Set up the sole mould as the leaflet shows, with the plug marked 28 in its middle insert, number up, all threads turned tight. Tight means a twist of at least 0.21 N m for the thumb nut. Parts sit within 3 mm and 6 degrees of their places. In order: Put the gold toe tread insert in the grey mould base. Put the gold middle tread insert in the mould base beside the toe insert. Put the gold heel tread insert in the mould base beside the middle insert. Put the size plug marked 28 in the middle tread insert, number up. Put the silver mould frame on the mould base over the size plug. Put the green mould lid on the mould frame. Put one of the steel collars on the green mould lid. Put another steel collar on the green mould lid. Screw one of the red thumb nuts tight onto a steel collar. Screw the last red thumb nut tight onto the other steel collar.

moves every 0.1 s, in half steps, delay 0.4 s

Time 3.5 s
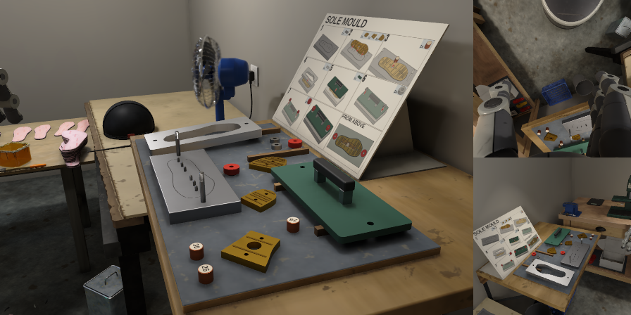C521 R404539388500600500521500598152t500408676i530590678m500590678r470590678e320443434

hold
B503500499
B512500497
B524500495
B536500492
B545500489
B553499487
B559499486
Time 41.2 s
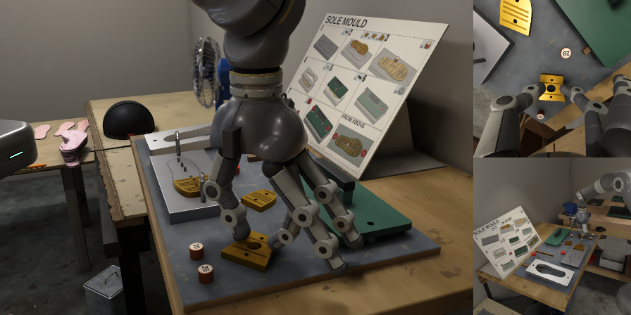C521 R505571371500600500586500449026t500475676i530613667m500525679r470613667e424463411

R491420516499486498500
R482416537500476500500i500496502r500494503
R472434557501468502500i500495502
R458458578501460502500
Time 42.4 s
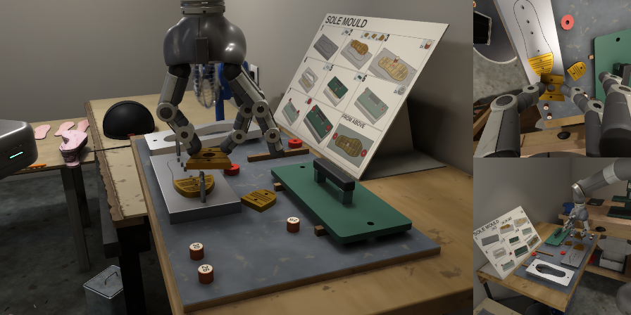C521 R486551408500600499599500511026t500475676i530595676m500525679r470595676e397444424

R493540516503494501500
R498522501
R500508500
hold
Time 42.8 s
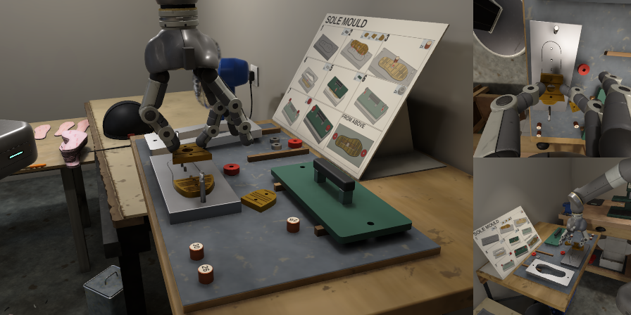C521 R478560424499600500594501533026t500475676i530595676m500525679r470595676e392442428

hold
hold
R499504498t500527488i500502499m500458479r500502499
R499508498t500536481m500446466
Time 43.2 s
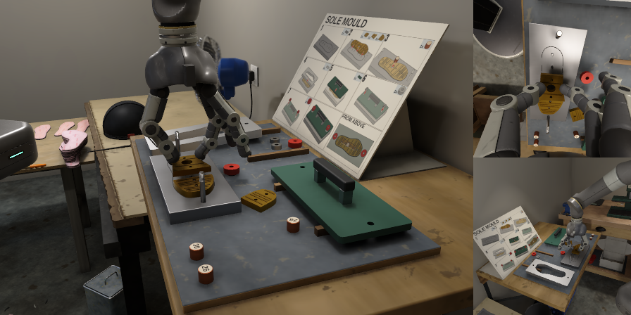C521 R477563425499600500594501534026t500475676i530595676m500525679r470595676e394442427

R499510498t500537480i500501499m500445465r500501500
R500508500i500499500r500499500
R498506501r500498501
R498504501
hold
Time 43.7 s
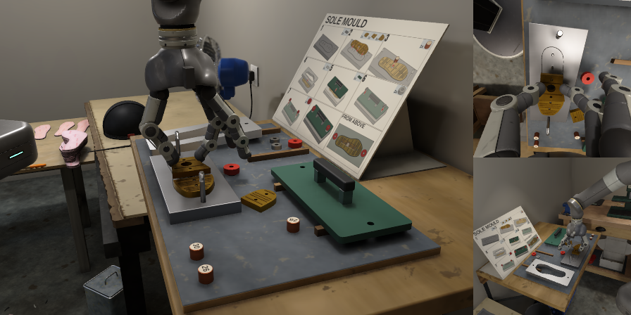C521 R477564425499600500594501534026t500475676i530596676m500525679r470596675e394443427

hold
hold
R498502501
R498506501
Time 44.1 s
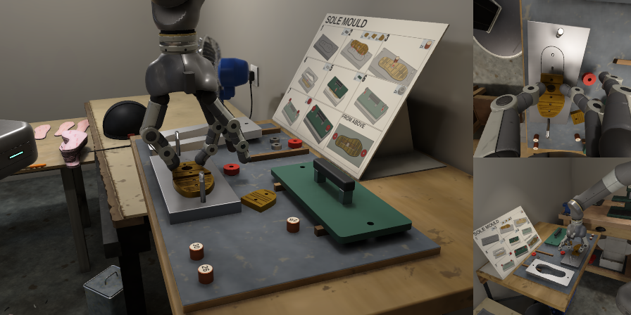C521 R477566424499600500594501534026t500475676i530595676m500525679r470595676e395443427

R498508501
R500506500
hold
hold
R500504500t500534483i500503499m500449469r500503499
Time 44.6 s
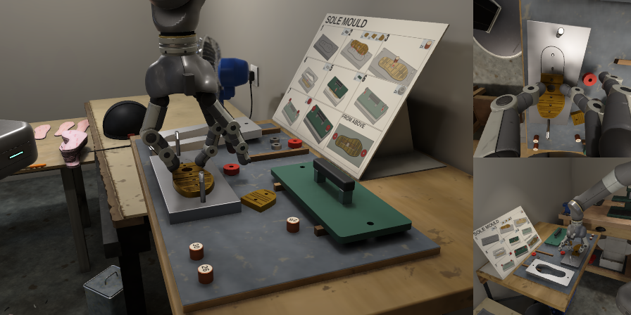C521 R477566424500600500594500534026t500475676i530595676m500525679r470595676e395443427

R500500500t500519492i500514493m500467485r500514492
R500498500t500502498i500522487m500493497r500524486
R500496500500500500500t500495500i500521487m500503499r500522486
Rt500494500i500516489r500516489
Rt500494500i500511491m500504500r500509492
